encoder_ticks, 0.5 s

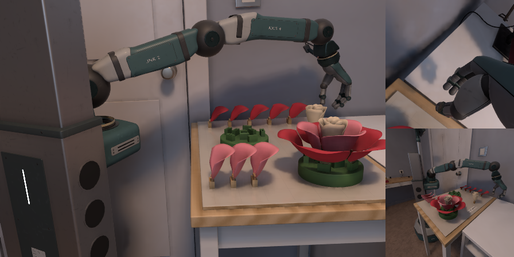R joints 46 66 30 61 17, 596 -523 74, -2 28 -96, 48 -84 -25, 26, tips 15 26 124, 21 67 126, 4 68 126. Torso joints 477. Base. Camera -610 -664 329, 85 46 -27, 46 -88 -5
2573,2801,2385,2743,2239,26,15,26,124,21,67,126,4,68,126,477,0,0,2048

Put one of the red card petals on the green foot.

2566,2772,2426,2764,2246,26,15,26,125,21,67,126,4,67,126,477,0,0,2048
